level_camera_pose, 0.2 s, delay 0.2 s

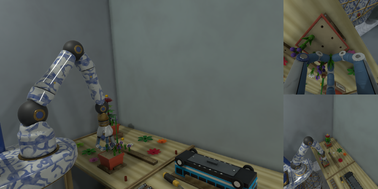R -230 504 1086, 0 100 7, -90 -3 44, 7, tips 0 -11 132, 11 6 132, -10 6 132. Base. Camera 599, -1 18 98, 100 6 0
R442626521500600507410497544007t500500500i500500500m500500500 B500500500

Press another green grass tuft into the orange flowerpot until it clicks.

R442627522500600507410497544000t500503498i495496496m505498497
